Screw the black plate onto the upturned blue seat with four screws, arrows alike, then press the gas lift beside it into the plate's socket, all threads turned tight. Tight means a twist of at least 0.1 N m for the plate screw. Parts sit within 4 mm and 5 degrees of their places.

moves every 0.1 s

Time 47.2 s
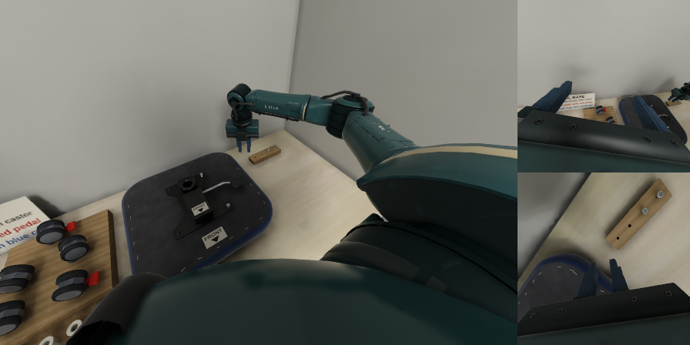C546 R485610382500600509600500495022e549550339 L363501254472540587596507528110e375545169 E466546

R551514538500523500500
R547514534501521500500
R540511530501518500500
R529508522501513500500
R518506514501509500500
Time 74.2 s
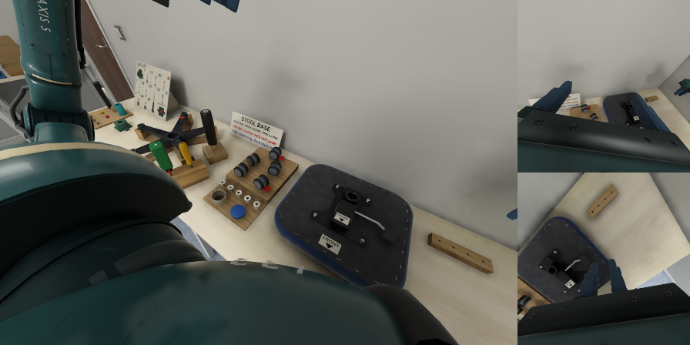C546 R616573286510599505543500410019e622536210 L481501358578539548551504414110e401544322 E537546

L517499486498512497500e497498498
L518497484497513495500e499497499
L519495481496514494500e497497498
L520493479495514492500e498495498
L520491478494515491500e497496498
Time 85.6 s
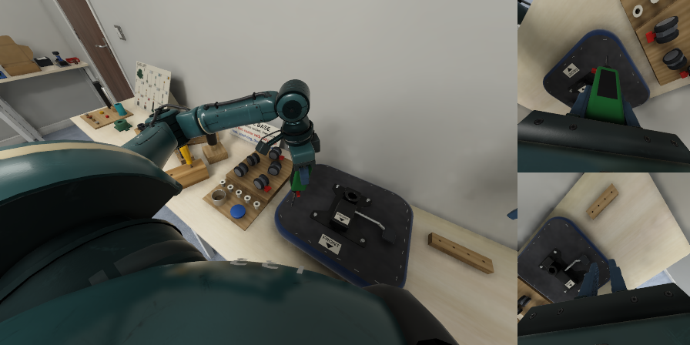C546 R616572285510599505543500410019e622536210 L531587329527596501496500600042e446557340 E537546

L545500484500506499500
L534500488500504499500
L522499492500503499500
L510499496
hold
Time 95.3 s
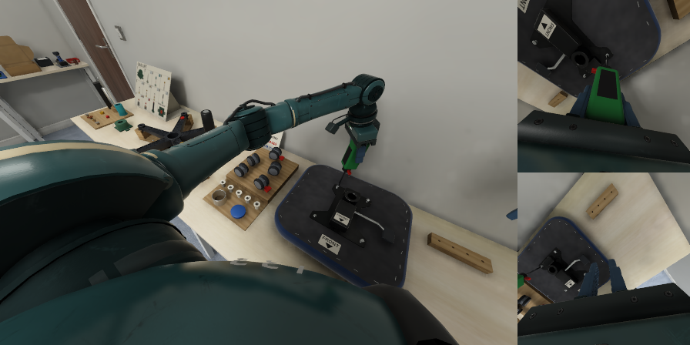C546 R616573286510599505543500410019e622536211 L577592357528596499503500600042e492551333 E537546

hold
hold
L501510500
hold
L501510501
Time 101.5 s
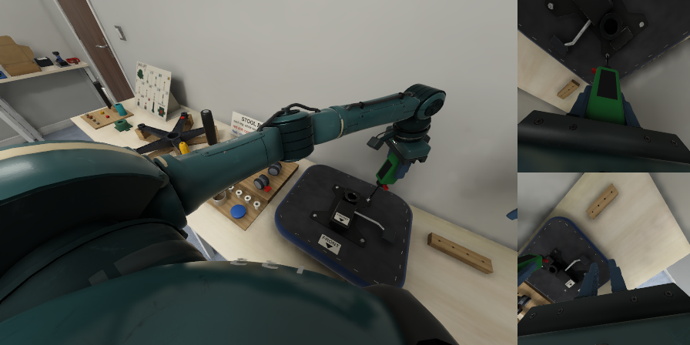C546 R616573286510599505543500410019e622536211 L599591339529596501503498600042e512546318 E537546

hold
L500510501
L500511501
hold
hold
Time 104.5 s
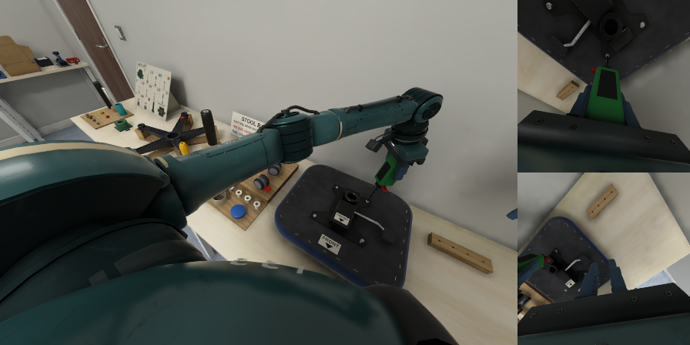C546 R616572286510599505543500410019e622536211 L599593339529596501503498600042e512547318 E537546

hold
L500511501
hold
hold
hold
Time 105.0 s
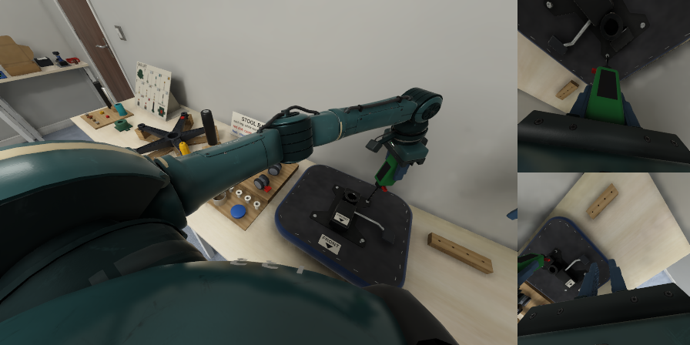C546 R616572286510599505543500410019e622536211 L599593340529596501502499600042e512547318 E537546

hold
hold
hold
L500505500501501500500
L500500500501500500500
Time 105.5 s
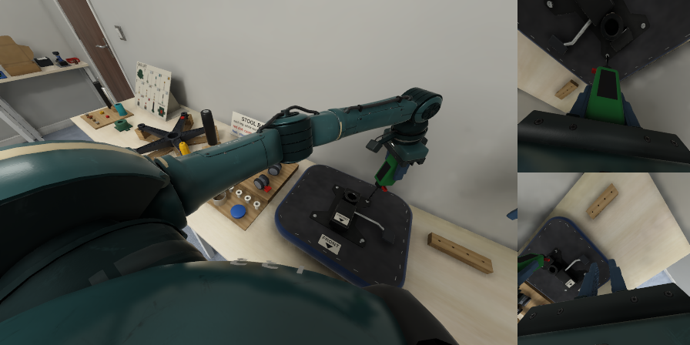C546 R616572286510599505543500410019e622536211 L599593339529596501501499600042e511547318 E537546

L500495501
L499490501500500500500
L496483500
L491476498
L479477494e477497522
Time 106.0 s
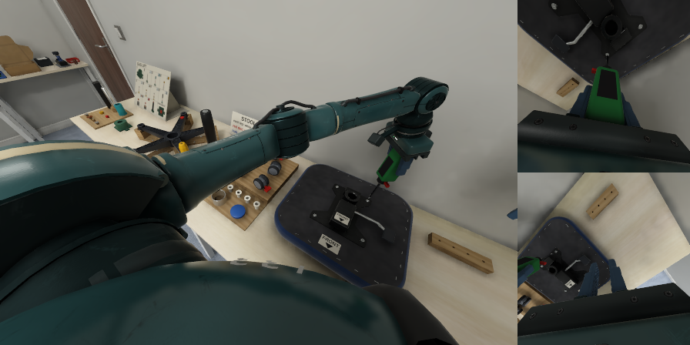C546 R616572286510599505543500410019e622536211 L597587339530596501501499600042e509546320 E537546

L469480492
L465485490
L468490487500501501500
L470495481
L471499475
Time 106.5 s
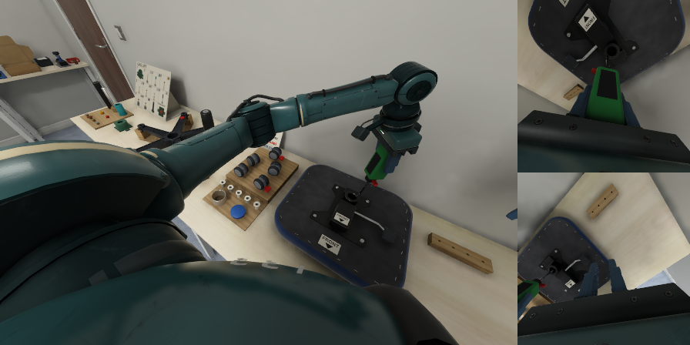C546 R616573285510599505543500410019e622536210 L581580333529596502501498600042e493549332 E537546

L478502468499501500500
L486505462e491508503
L495507460
L501508462
L508510463499501500500
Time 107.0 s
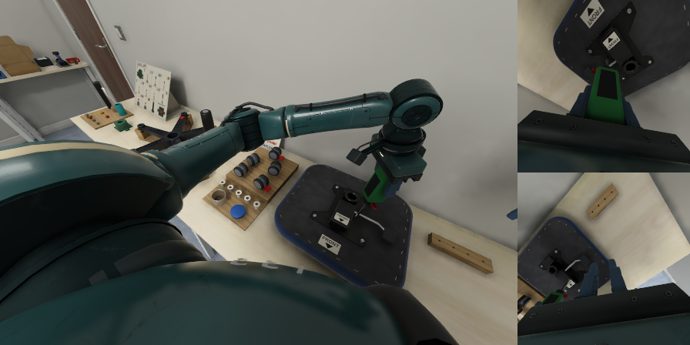C546 R616573285510599505543500410019e622536210 L575583314529596501502498600042e490553333 E537546

L511513465
L510512473500501500500
L507508482
L503503491
hold
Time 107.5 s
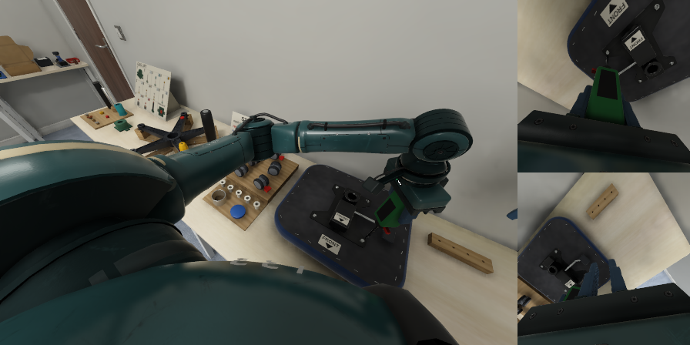C546 R616573286510599505543500410019e622536210 L579588302529596500503499600042e496556329 E537546

hold
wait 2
L499503500500500501500
L498507501499500502500
L499509501
L500508500
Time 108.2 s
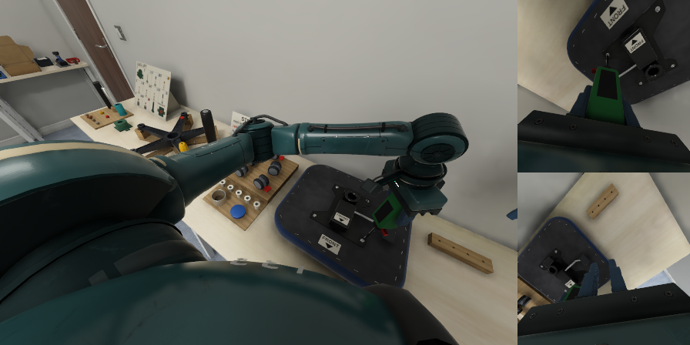C546 R616573285510599505543500410019e622536210 L579591302528596499503500600042e496557328 E537546

L500508500
L500508500
L500509500
hold
hold
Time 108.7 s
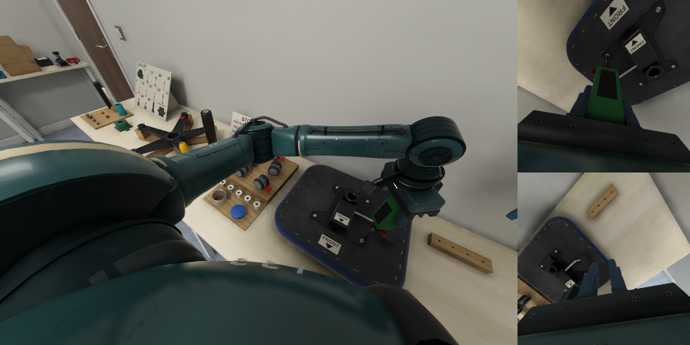C546 R616573286510599505543500410019e622536211 L579591302528596500503499600042e496558328 E537546

L500510500
hold
L500511500
hold
hold
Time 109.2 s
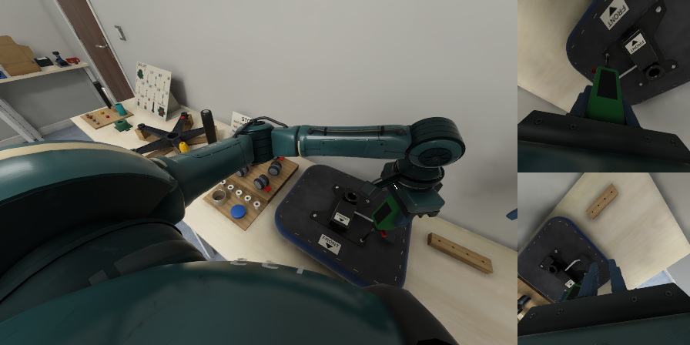C546 R616573286510599505543500410019e622536211 L579592302528596500503499600042e496558328 E537546

hold
hold
L500511501
hold
hold
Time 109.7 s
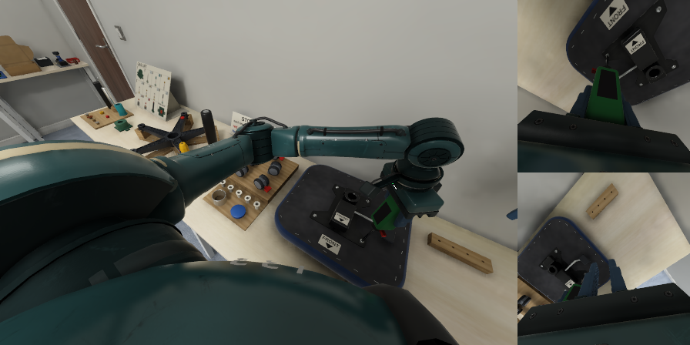C546 R616573286510599505543500410019e622536211 L579592302528596500503499600042e496558328 E537546

hold
hold
L501510500
hold
L500510500
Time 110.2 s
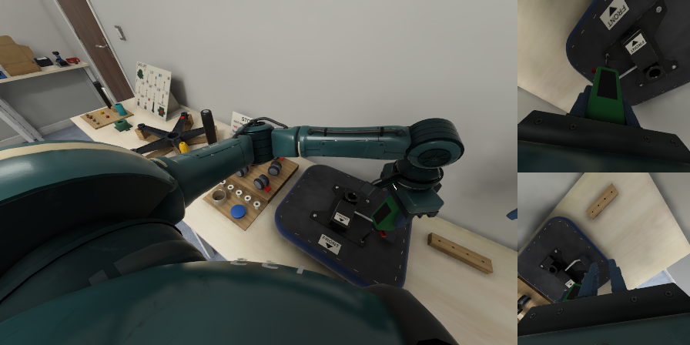C546 R616572286510599505543500410019e622536211 L579592302527596500503499600042e496558328 E537546

L500510500
hold
hold
L500510500
L500510500
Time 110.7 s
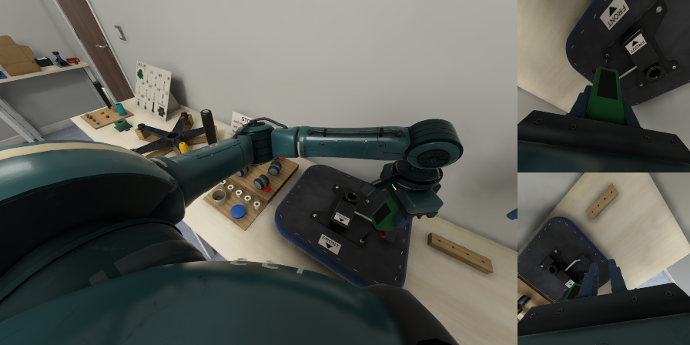C546 R616573286510599505543500410019e622536211 L579592302528596500503499600042e496558328 E537546

hold
L501511500
hold
hold
hold
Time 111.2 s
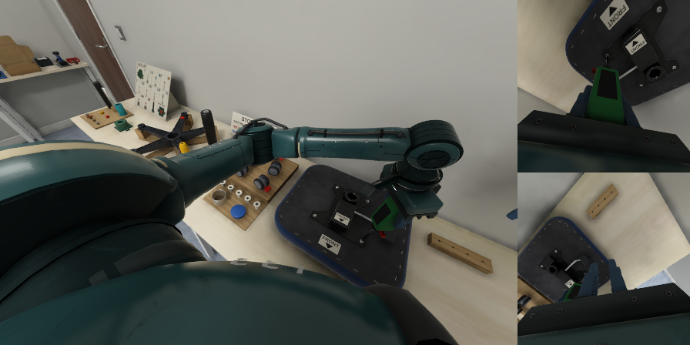C546 R616572286510599505543500410019e622536211 L579593302527596500503499600042e496559328 E537546

L500510501
hold
L500510500
L500510500
L500510500
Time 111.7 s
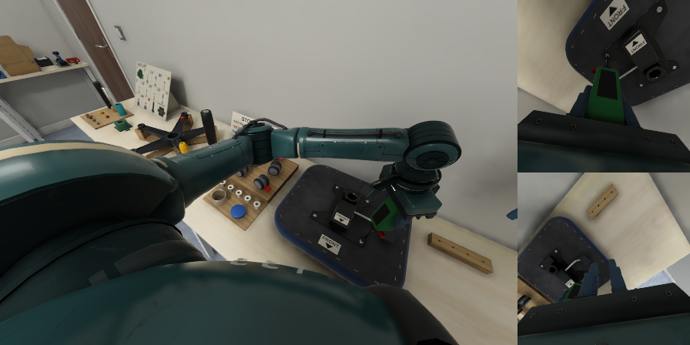C546 R616573286510599505543500410019e622536211 L579593302528596500503499600042e496559328 E537546

hold
hold
hold
L501511500
hold
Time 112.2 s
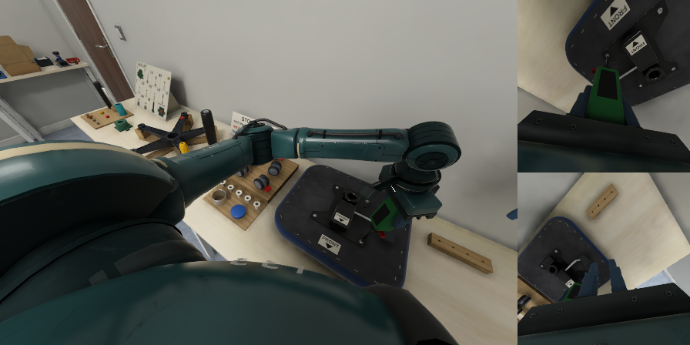C546 R616572286510599505543500410019e622536211 L579593302528596501501499600042e496559328 E537546

hold
hold
hold
L500505500500501500500
L500500500500500500500
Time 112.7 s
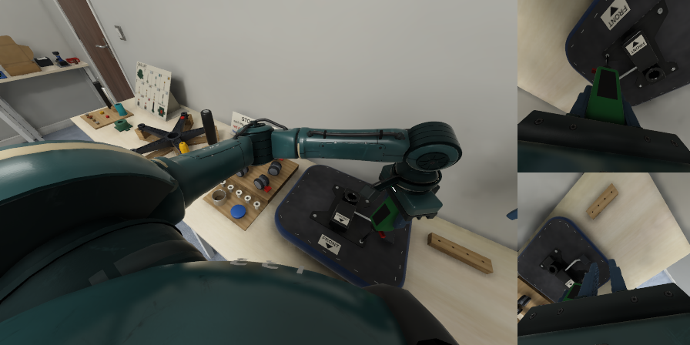C546 R616573286510599505543500410019e622536211 L579593302528596501501499600042e496559328 E537546

L500495500
L499490501500500500500
L497483503
L492475506500499500500
L481477514500498500500
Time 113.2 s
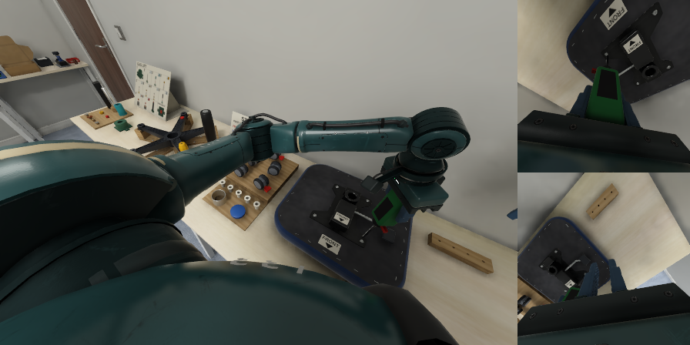C546 R616572286510599505543500410019e622536211 L577587303528596501500499600042e495556329 E537546

L471481524500497500500e472491518
L462486531500496501500
L458491532500495501500
L456496531500495501500
L455499531500495501500
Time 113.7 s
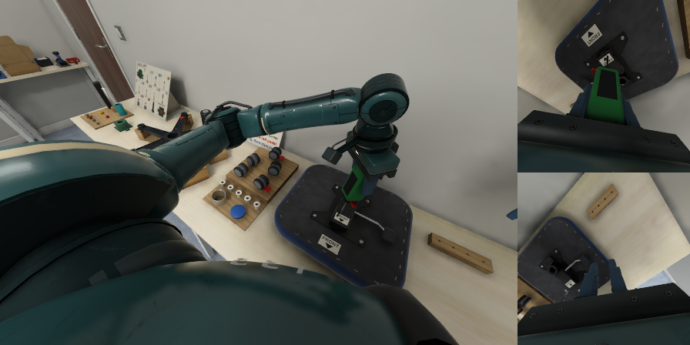C546 R616573285510599505543500410019e622536210 L558581318527596503493499600042e476554338 E537546

L454501530500495500500
L454501529499495500500
L453501527500495501500
L453501526500495501500
L452502525500495501500
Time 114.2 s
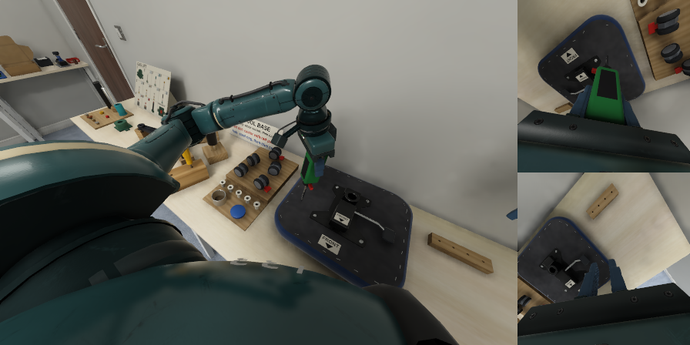C546 R616573285510599505543500410019e622536210 L533581334527596505484499599042e449556341 E537546

L451502526500495500500
L452501526500495500500e447490490
L452501524500495501500
L451501524500495501500
L450501523500495500500
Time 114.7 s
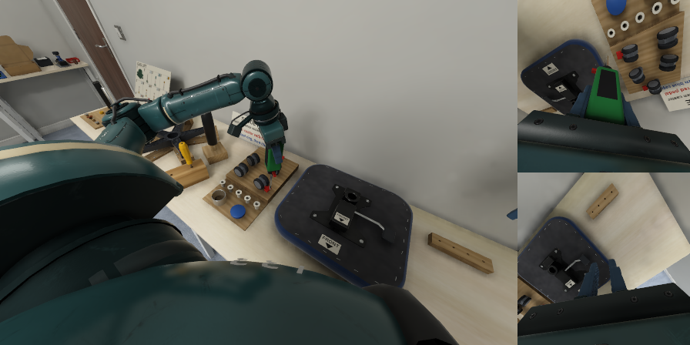C546 R616573285510599505543500410019e622536210 L508582347526596507475500597042e422551335 E537546

L450500521500495500500
L450501519500495501500
L449501518500494501500
L448501517500494500500
L448500517500495500500
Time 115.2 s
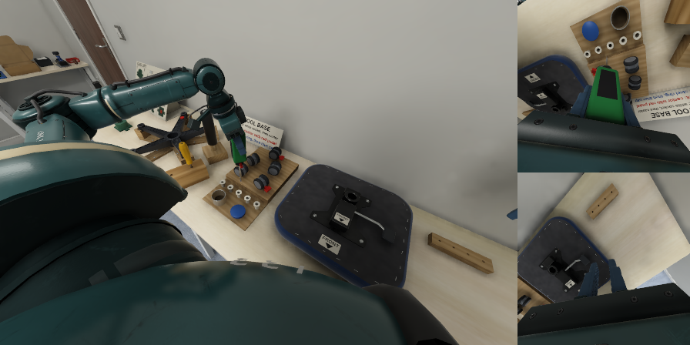C546 R616573285510599505543500410019e622536210 L481583357525596510465500594042e399541321 E537546

L448500516500495500500
L448501516500495501500
L448501515500495501500
L447501514500495500500
L447501512500495500500e487484474
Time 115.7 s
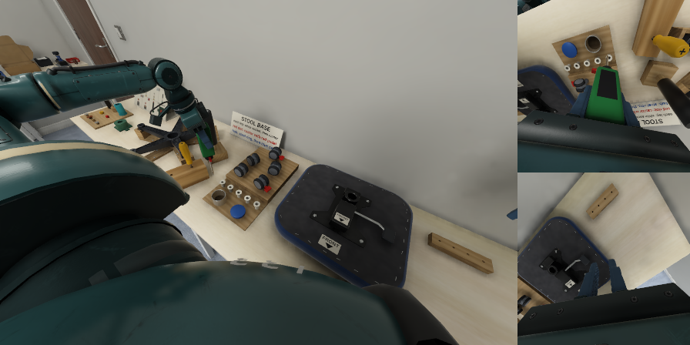C546 R616573285510599505543500410019e622536210 L453584366524596512457500590042e388528305 E537546

L447501510500495500500
L447500509501495500500
L446500508501495500500
L447500508500495500500
L450501507500495500500
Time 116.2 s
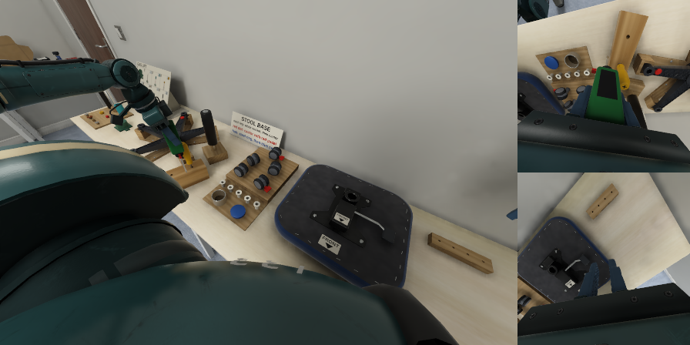C546 R616573285510599505543500410019e622536210 L424585371524596514449500586042e383522294 E537546

L456501506500496500500
L467500505500497501500
L479499503500498501500
L490499501
hold
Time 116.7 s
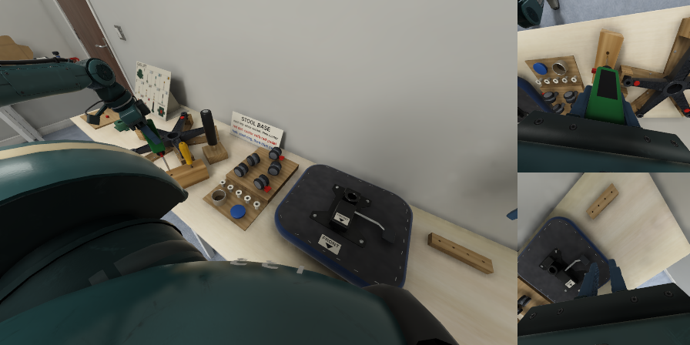C546 R616573285510599505543500410019e622536210 L409586373523596516445499583042e383522291 E537546

L500499500
hold
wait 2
L500505499
L500511499500500499500
L500512500
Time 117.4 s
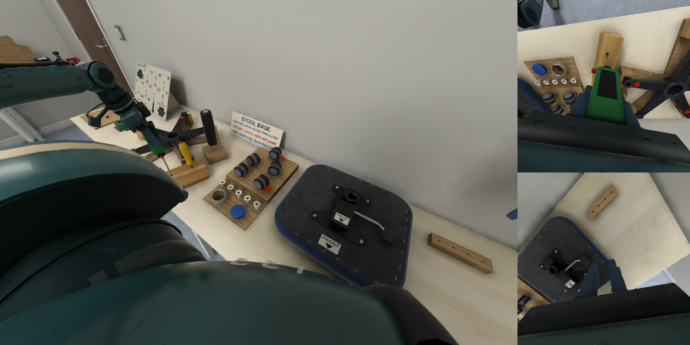C546 R616573285510599505543500410019e622536210 L409588373523596515445500584042e383522292 E537546

L499510500
L500508499
L500507499
L500504500
hold
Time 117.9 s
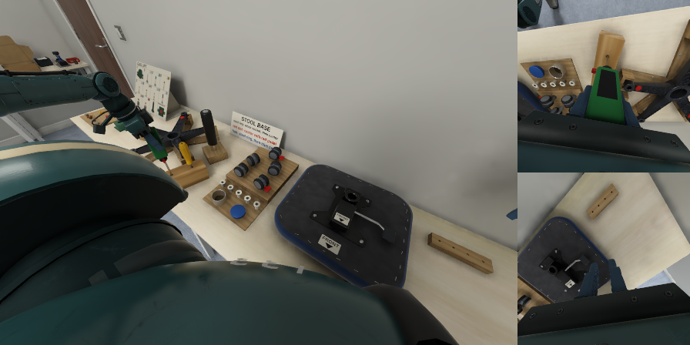C546 R616573285510599505543500410019e622536210 L409593373523596515445500583042e383523292 E537546

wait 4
L500498499
hold
hold
hold
L500509500
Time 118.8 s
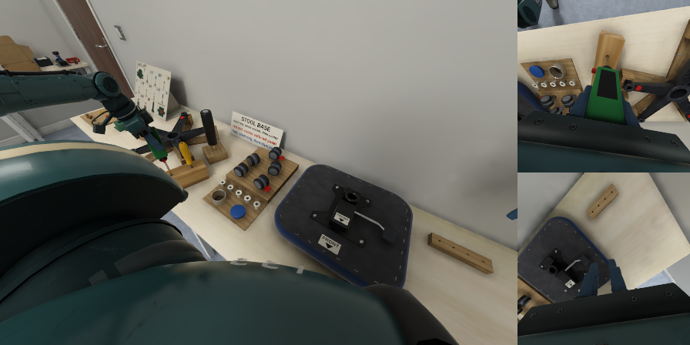C546 R616573285510599505543500410019e622536210 L409593373523596515445500583042e383523292 E537546

L500519500
L500524499
L500522499
L500516499
L500511500
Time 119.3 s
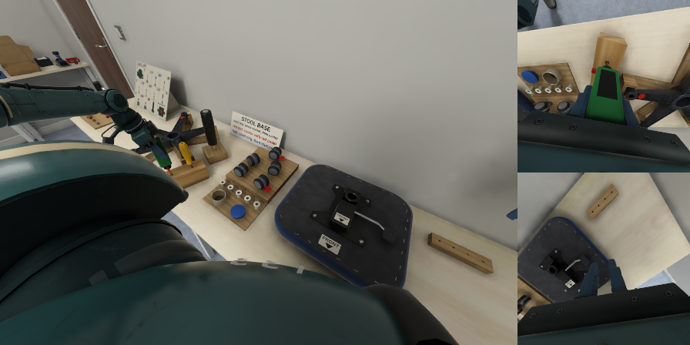C546 R616573285510599505543500410019e622536210 L409603373523596516445500583042e383524295 E537546

L500508500
L500507499
L500504500
L500502500500500500516
L500500500
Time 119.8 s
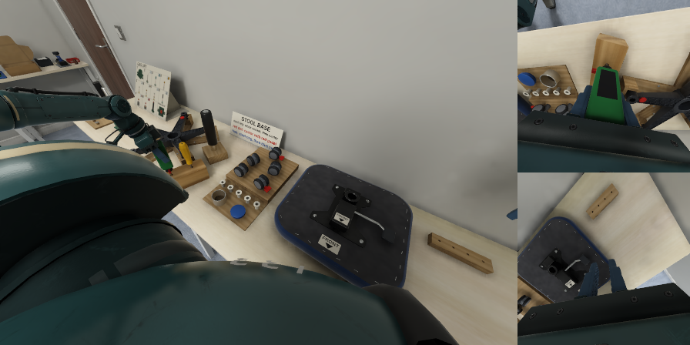C546 R616573286510599505543500410019e622536210 L409607373523596515445500584042e384525296 E537546

hold
hold
hold
hold
L497488498
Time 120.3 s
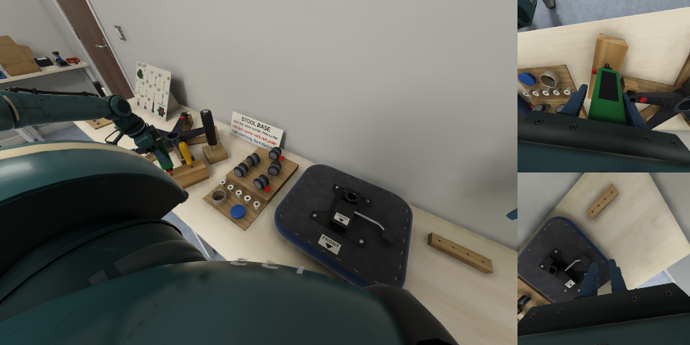C546 R616573285510599505543500410019e622536210 L409607373523596515445500584058e384525296 E537546

L494475496
L493463495
L495459496500500500522
L496463497
L499470500
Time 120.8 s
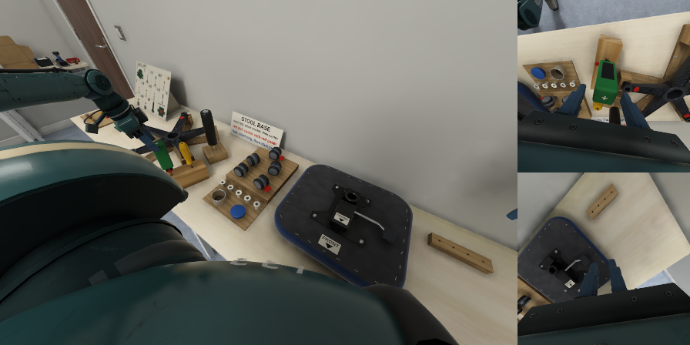C546 R616573286510599505543500410019e622536210 L406589371523596516445499583067e382521290 E537546

L506481508500497500500
L513490518499492501500
L522496530499484501500
L529498540500476501500
L533498546501473501500
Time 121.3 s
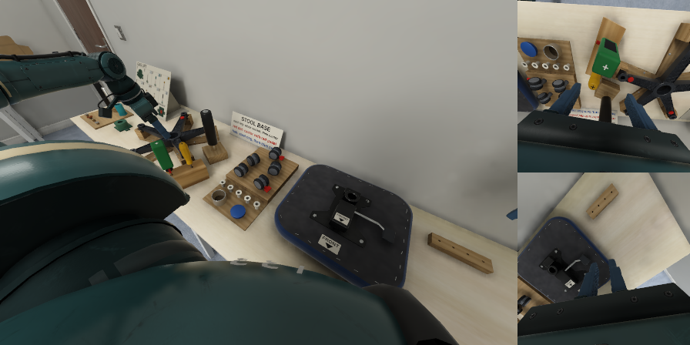C546 R616573286510599505543500410019e622536210 L414583382518596519428500569080e385524299 E537546

L535498548501472500500
L536499549501472500500
L536499548502473499500
L532498543503476499500e537532540
L527497537503480499500e537522532
